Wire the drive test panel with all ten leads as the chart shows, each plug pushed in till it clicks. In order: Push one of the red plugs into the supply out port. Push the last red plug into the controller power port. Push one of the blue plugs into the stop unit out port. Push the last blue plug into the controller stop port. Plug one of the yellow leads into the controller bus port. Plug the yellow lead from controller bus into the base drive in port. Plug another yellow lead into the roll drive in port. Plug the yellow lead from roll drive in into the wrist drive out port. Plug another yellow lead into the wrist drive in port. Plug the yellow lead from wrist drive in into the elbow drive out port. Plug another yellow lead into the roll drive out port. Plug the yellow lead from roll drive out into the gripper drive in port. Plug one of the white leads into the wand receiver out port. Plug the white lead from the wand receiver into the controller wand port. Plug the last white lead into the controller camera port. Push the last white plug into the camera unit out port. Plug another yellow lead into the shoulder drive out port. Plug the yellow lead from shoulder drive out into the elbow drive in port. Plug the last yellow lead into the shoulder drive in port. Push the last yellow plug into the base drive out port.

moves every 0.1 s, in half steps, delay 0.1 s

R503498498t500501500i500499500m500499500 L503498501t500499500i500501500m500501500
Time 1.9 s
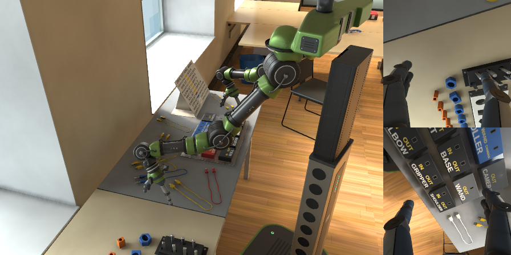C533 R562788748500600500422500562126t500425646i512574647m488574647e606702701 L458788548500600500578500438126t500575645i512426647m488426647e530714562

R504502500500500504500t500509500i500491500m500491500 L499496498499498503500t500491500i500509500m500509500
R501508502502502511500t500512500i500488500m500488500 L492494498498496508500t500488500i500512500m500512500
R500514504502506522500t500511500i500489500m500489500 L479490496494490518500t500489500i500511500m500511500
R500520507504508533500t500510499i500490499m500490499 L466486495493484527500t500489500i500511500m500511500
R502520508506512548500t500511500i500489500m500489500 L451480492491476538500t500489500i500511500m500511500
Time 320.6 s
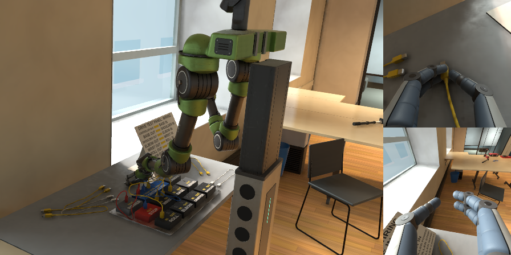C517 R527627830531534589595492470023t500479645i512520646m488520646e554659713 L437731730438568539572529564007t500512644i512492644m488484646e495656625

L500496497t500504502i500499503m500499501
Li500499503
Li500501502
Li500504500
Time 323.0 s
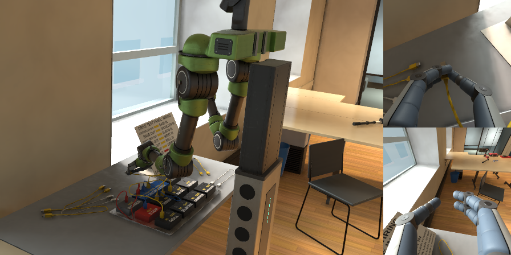C517 R527627830531534589595492470023t500479645i512520646m488520646e554659713 L437713730439569538572529564000t500509644i512501643m488484647e497657621

L537416464486476475500t500486493i500507496m500519492
L552438453483466466500t500483492i500509496m500521491
L561454445482460459500t500481490i500510494m500523489
L569466439483456454500t500479488i500511493m500526488
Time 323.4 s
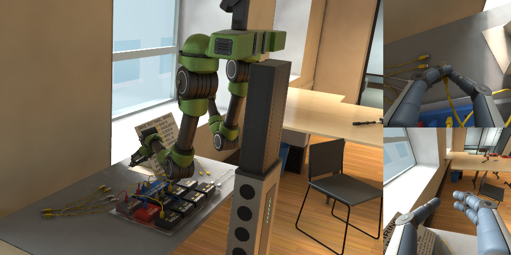C517 R527627831531534589595492470023t500479645i512520646m488520646e554659713 L443701724445579525567524571000t500509643i512502643m488484647e499658619

L570470435483454451500
L570474432486454448500t500480489
L570474432489454446500
L570474432492454446500
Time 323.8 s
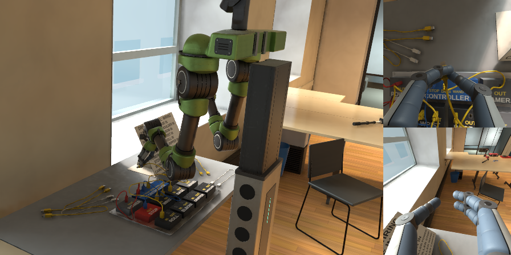C517 R527627831531534589595492470023t500479645i512520646m488520646e554659713 L454696714464593507553514584000t500508643i512503642m488484647e500658618

L570474432496454445500
L571476429500454446500
L569476427503454446500
L571478426506454447500
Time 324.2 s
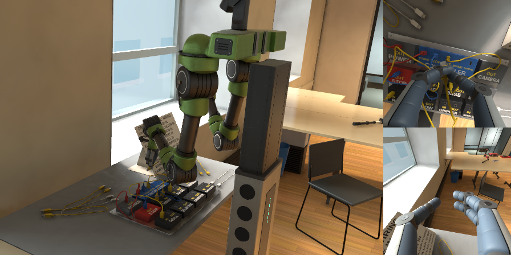C517 R527627831531534589595492470023t500479645i512520646m488520646e554659713 L466693703492600500533503594000t500508643i512503642m488484647e501659613

L571478426509454447500
L572478425513454448500t500481490i500510494m500527487
L572478425516454448500
L574478423518454451500
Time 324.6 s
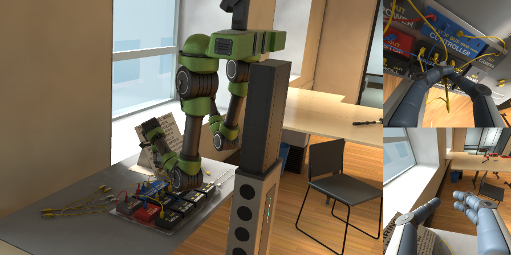C517 R527627830531534589595492470023t500479645i512520646m488520646e554659713 L477689692519598507508492599000t500508643i512503642m488484647e506661602

L575478425521454452500t500483492i500508496m500525488
L577480424525454453500t500484492
L575482425528454456500t500483492
L571492429529456461500t500481490i500511494m500527487
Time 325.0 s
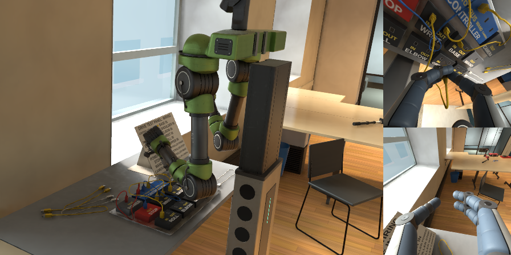C517 R527627830531534589595492470023t500479645i512520646m488520646e554659713 L489686681540588525479482596000t500508643i512503642m488484647e518660584

L562506437526458466500t500483492i500509495m500525488
L550534450523462474500t500485493i500507496m500524489
L537560464517466483500t500488495i500505497m500522490
L524590476510468491500t500494498i500501500m500517493
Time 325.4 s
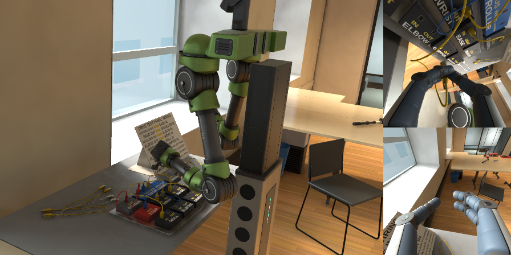C517 R527627830531534589595492470023t500479645i512520646m488520646e554659713 L499687672547575547455475586000t500509643i512503642m488484647e534653566

L514606485504472496500t500494498i500499500m500516493
L506610489501474499500
L505602493500478500500t500491497i500502499m500516493
L503580495500484500500t500488495i500505498m500518492
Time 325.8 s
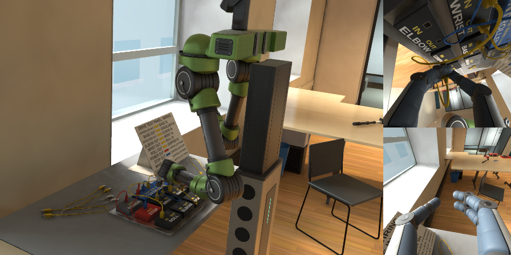C517 R527627830531534589595492470023t500479645i512520646m488520646e554659713 L501703670541572556442474577000t500510644i512501643m488485646e538648558

L502558496499488501500t500483491i500507496m500517493
L500532497t500488495i500502499m500513496
Lt500490495m500512496
Lt500491496i500501500
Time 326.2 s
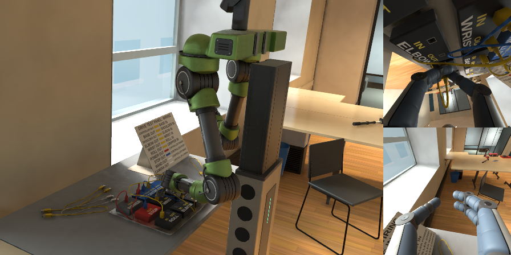C517 R527627830531534589595492470023t500479645i512520646m488520646e554659713 L501712670537573558437474573000t500509644i512502643m488484647e535648556

hold
L501500499
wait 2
L497506497499500499500
L496510496497500497500
L493516495495498497500
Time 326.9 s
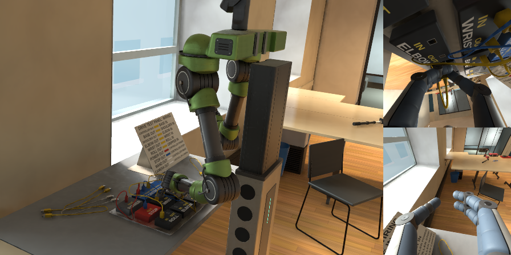C517 R527627830531534589595492470023t500479645i512520646m488520646e554659713 L501713670537573558437474573000t500509644i512502643m488483647e535648556

L495518494495498497500
L497516497
L501512501
L505508506
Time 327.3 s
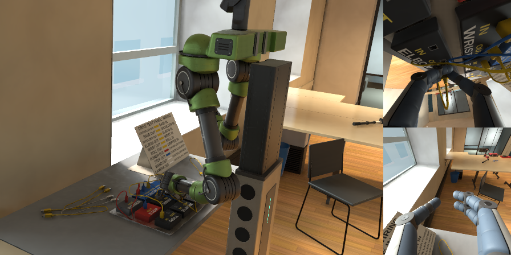C517 R527627830531534589595492470023t500479645i512520646m488520646e554659713 L500715669538574556436477573000t500509644i512502643m488483647e535649558

L508506506
L510506505
L507504505
L504504502
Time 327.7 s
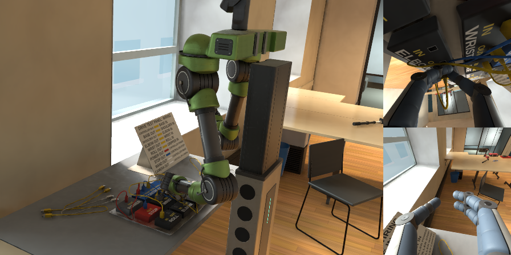C517 R527627830531534589595492470023t500479645i512520646m488520646e554659713 L501716671538574556436478573000t500509644i512502643m488483647e533649557

L503504500t500489495i500503498m500514495
L501506499t500487494i500505498m500517494
L500506497t500484492i500507497m500519493
Lt500482490i500509495m500521491
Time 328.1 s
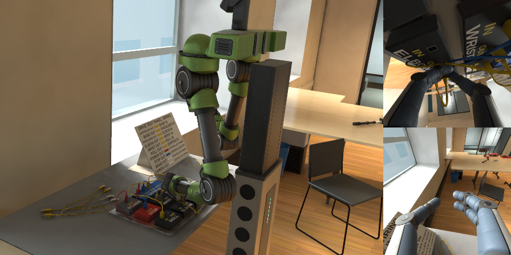C517 R527627830531534589595492470023t500479645i512520646m488520646e554659713 L501717671538574556436478573000t500508644i512502643m488483647e533649557

Lt500479488i500510494m500523490
L501504499t500477487i500512493m500525489
Lt500478487
hold
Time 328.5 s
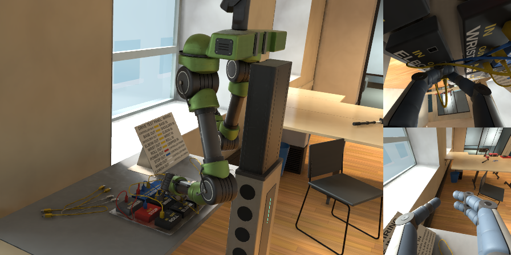C517 R527627830531534589595492470023t500479645i512520646m488520646e554659713 L501717671538574556436478573000t500508643i512504642m488484647e533649558

hold
L501508499500502500500
L501518499500504500500
L501522501500506500500
L501524501499508501500
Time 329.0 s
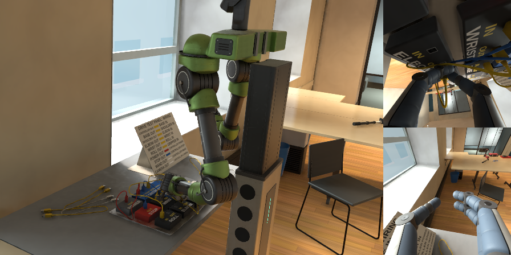C517 R527627830531534589595492470023t500479645i512520646m488520646e554659713 L501718671539573556437478574000t500507643i512504642m488483647e533650558

L501522499
L501522499
L501522499499502501500
L501516499
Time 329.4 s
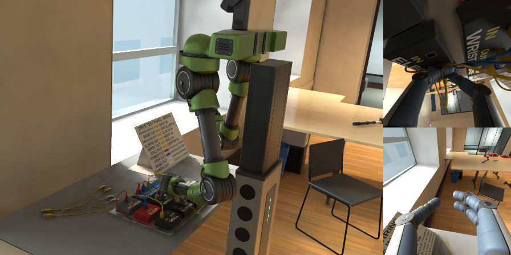C517 R527627830531534589595492470023t500479645i512520646m488520646e554659713 L501720671540573554439478576000t500507643i512504642m488484647e533651560

hold
L503516497
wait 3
L503510497t500481489i500508495m500523490
L503504497t500492496i500497500m500514495
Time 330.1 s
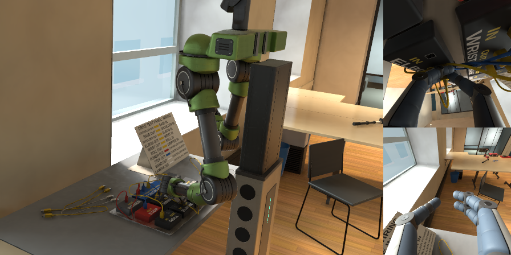C517 R527627830531534589595492470023t500479645i512520646m488520646e554659713 L501720671541573554439478576000t500507643i512504642m488484647e533651561

Lt500504502i500485504m500504499
R499500499 Lt500509503i500481505m500501500
R495504491499496499500 L500498494t500515503i500481504m500496500
R488512481499490499500 L496490490t500514501i500477504m500496499
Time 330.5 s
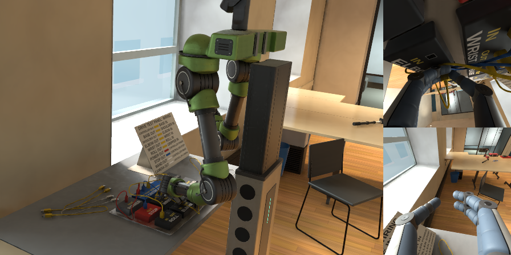C517 R527627830531534589595492470023t500479645i512520646m488520646e554659713 L501720671540574554439478576006t500513645i512497643m488482647e533651560

R477528465495482497500 L492476483t500506500i500476504
R463542450493474495500 L487464474i500481503
R450554432490466495500 L485446468501500499500t500498500i500487502
R439564420491458492500 L483428466i500495501m500501500
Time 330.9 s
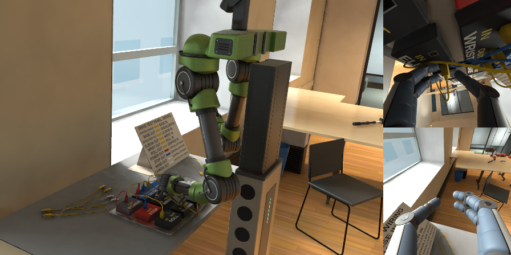C517 R522632825523536590597489479023t500479645i512520646m488520646e555660709 L499717669540574554439478576029t500522645i512473647m488479646e536650561

R433572413489454491500 L483410472501502501500i500505499
R430576412489452491500 L481400479500502503500i500509499
R430576412488452489500 L471406488498500510500
R428576414489452488500 L458420495495498515500i500505500
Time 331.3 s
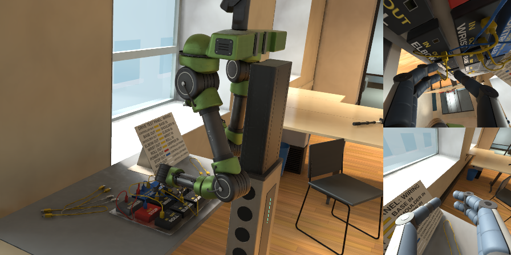C517 R511643812503540591599484504023t500479645i512520646m488520646e560661697 L497703665540574554440477576026t500521645i512476647m488480646e544647562

R427576412489452488500 L435446499494496524500
R427578412492452488500 L415466501493494531500
R427578412492452488500 L398484497491494535500
R427578412494452487500 L390492494488494538500
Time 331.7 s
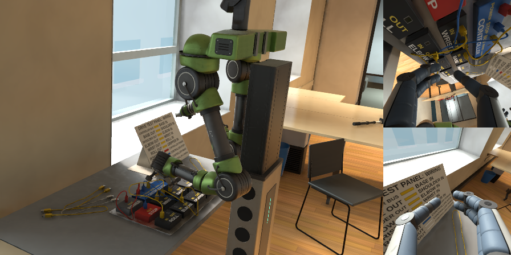C517 R499655799483546587593478530023t500479645i512520646m488520646e565661689 L486694664529580552441472576024t500521645i512480647m488480646e546648565

R427578412494452487500 L385494488486494539500
R427578412492452485500 L383494483486492539500
R427578412494452484500 L381490478485492537500
R430576415495454486500 L383488474482492537500
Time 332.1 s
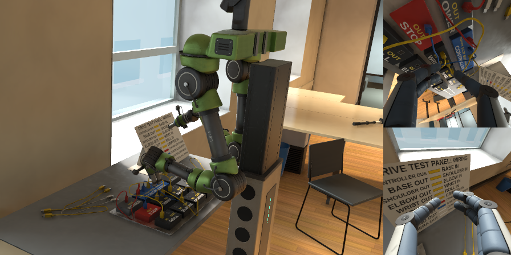C517 R487668785465550579580473553023t500479645i512520646m488520646e569661684 L468694663510587547445465576024t500521645i512480647m488480646e543652573

R435570421496456487500 L382484466482492537500
R442562429498462489500 L382482461481490539500
R455548444499470490500 L382478455479490537500
R468534459499478493500 L384474451478490536500
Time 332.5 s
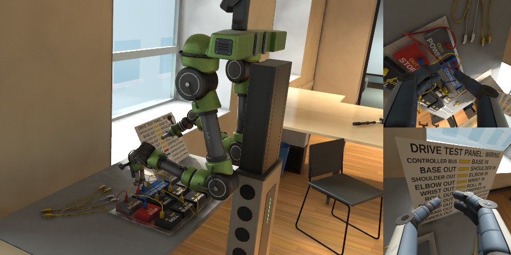C517 R476679772452555569564468570023t500479645i512520646m488520646e571660684 L448691657491592539449462577024t500521645i512480647m488480646e539655580

R482520476 L385470447477490534500
L387468440477488534500
L390464434475488533500
L394462429473488532500
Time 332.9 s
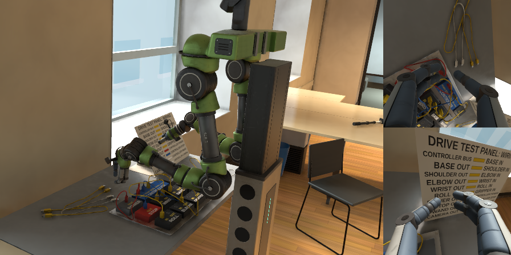C517 R473682768449556565558467574023t500479645i512520646m488520646e571660684 L430687649472592527452462579024t500521645i512480647m488480646e533658586

L397458423471488531500
L398454419471486531500
L403450415471486528500
L406448410471486528500
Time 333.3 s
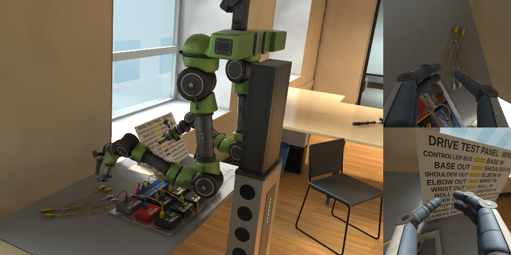C517 R473682768449556565558467574023t500479645i512520646m488520646e571660684 L413681637455589511452466581024t500521645i512480647m488480646e526660591

L410446406470484527500
L415442402469484525500
L421440399467484524500
L425436395467484524500
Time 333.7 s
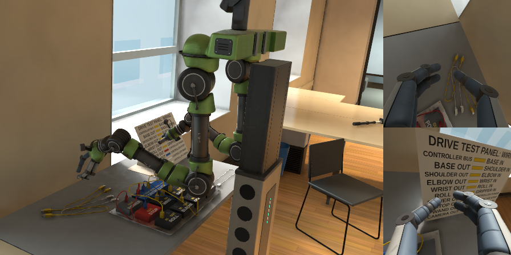C517 R473682768449556565558467574023t500479645i512520646m488520646e571660684 L398672622443582493450472582024t500521645i512480647m488480646e519661595

L430434391466482522500
L434430387466482522500
L441428386466482519500
L449426382465482518500
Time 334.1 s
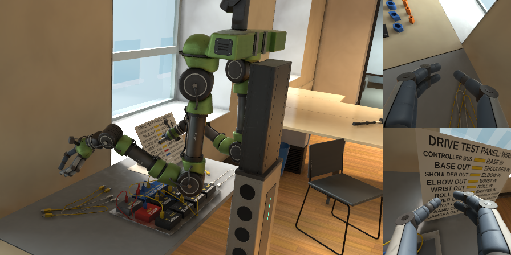C517 R473682768449556565558467574023t500479645i512520646m488520646e571660684 L386662604435572474446481582024t500521645i512480647m488480646e511661597

L454424383465480515500
L460422380465478515500
L466420378464478514500
L473418377464478514500
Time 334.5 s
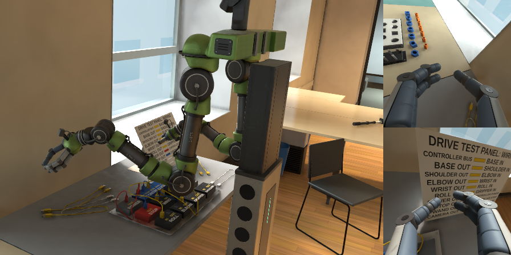C517 R473682768449556565558467574023t500479645i512520646m488520646e571660684 L378650585434560455439491578024t500521645i512480647m488480646e502661597

L480416376464478511500
L485418382465478509500
L492438413474484507500
hold
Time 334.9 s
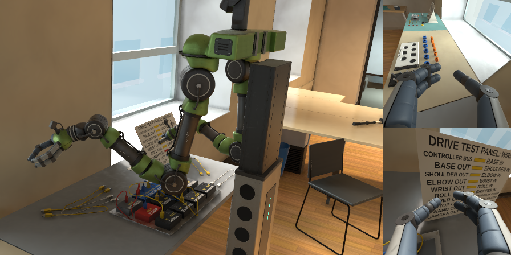C517 R473682768449556565558467574023t500479645i512520646m488520646e571660684 L375637566437546438430501572024t500521645i512480647m488480646e494660595

hold
L503494495499498501500
hold
hold
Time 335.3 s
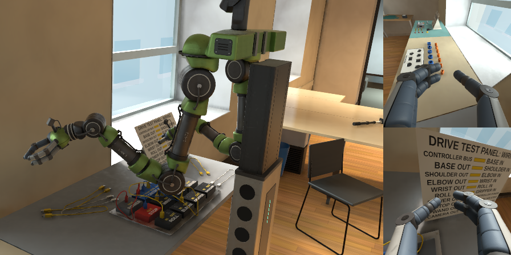C517 R473682768449556565558467574023t500479645i512520646m488520646e571660684 L374634562438542434428503570024t500521645i512480647m488480646e492660595

hold
hold
hold
L504498502
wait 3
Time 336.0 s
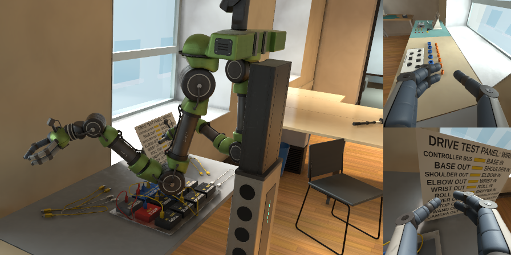C517 R473682768449556565558467574023t500479645i512520646m488520646e571660684 L374634562438542434428503569024t500521645i512480647m488480646e492660595

hold
L502480472493494501500
L502462448486490502500
L502456439484488503500
L503462449486490502500
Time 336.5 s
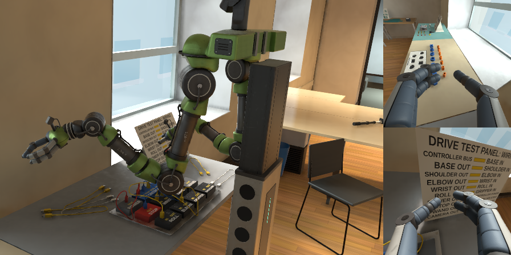C517 R473682768449556565558467574023t500479645i512520646m488520646e571660684 L374631558440539430426505567024t500521645i512480647m488480646e490659594

L503476468
L504486483
hold
L503496500499500501500
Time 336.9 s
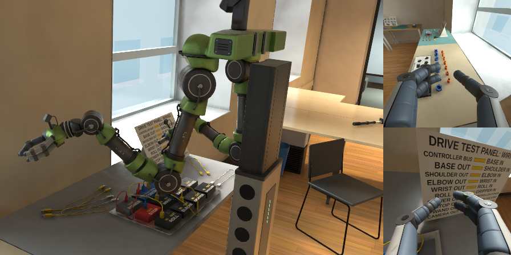C517 R473682768449556565558467574023t500479645i512520646m488520646e571660684 L375627552442535427424508564024t500521645i512480647m488480646e488659593

hold
L503498500
hold
B500499505
B499498513
B498496524
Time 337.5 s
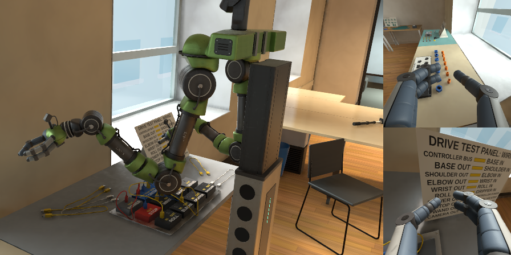C517 R472682768448556565558467575023t500479645i512520646m488520646e571660685 L375627552442535426423508564024t500521645i512480647m488480646e488659593

B497494533
R504498499 B496492543
B495491551
B495490559
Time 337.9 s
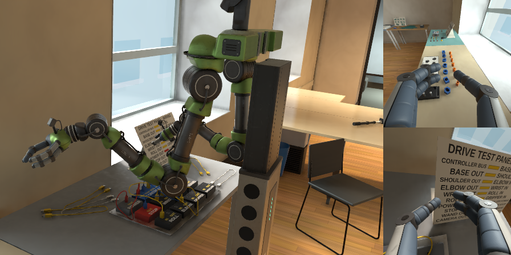C517 R463682762443556560551467579023t500479645i512520646m488520646e569660687 L385627537449535421418508557024t500521645i512480647m488480646e494659589

B495489566
B494488572
B493487577
B493486581
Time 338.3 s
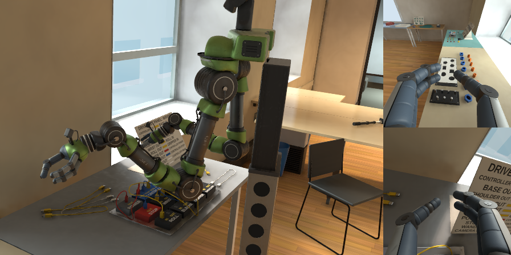C517 R445682746433556548535467587023t500479645i512520646m488520646e563660692 L410627511464535413409508541024t500521645i512480647m488480646e508659582

B494485584
B494485585
B493485585
B493485584
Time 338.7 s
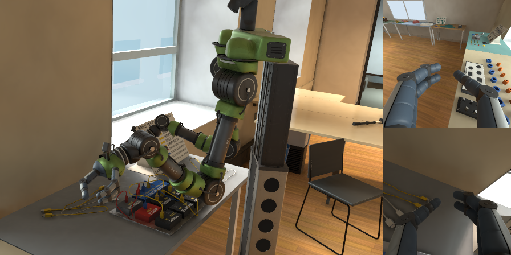C517 R427682721423556531514467593023t500479645i512520646m488520646e554660697 L449627485486535407402508518024t500521645i512480647m488480646e527659577

B493486583
B494486579
B494487574
B494488569
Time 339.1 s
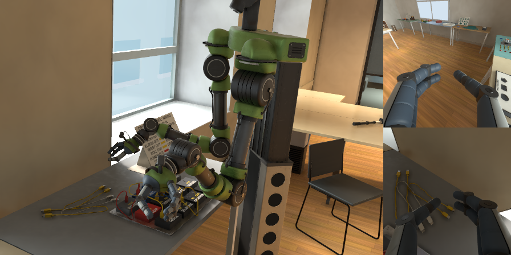C517 R416682693418556512491467594023t500479645i512520646m488520646e545660700 L493627469508535407400508494024t500521645i512480647m488480646e547659576

B495490563
B496491555
B496492546
B496493537
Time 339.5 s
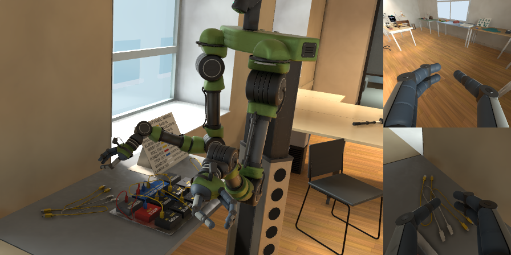C517 R412682670417556497474467591023t500479645i512520646m488520646e537660700 L528627463525535410403508476024t500521645i512480647m488480646e562659579

B497495528
B499497518
B499499508
hold
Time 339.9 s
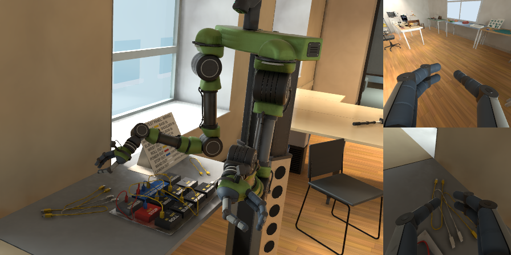C517 R411682659418556490466467588023t500479645i512520646m488520646e534660700 L545627463533535412406508468024t500521645i512480647m488480646e569659581

hold
hold
hold
R492504500
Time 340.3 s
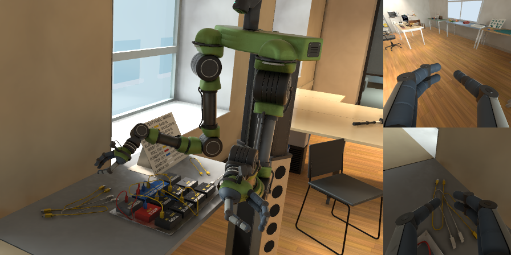C517 R411682659418556489466467588023t500479645i512520646m488520646e534660700 L546627463533535412406508468024t500521645i512480647m488480646e569659582

R481512493
R458526483
R439540474500498500500
R418552466
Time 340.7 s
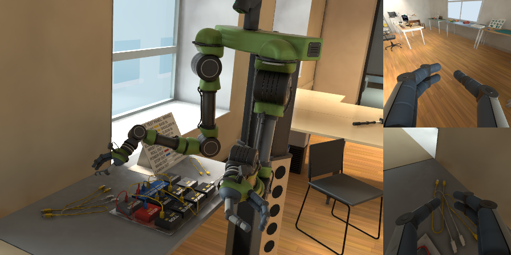C517 R407685657418556490466467588023t500479645i512520646m488520646e531661699 L546627463533535412406508468024t500521645i512480647m488480646e569659582

R405562459
R396566456500498500500
R392568454
R389568454500498500500
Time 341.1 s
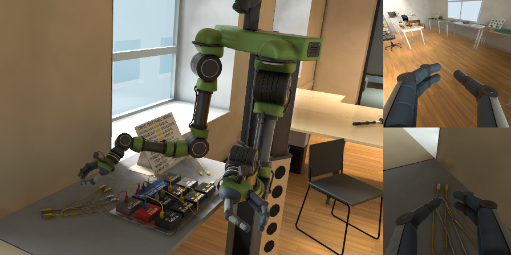C517 R392694651418556489465467588023t500479645i512520646m488520646e517661696 L546627463533535412406508468024t500521645i512480647m488480646e569659582

R391570453
R395572454500496500500
R400572458
R416570465
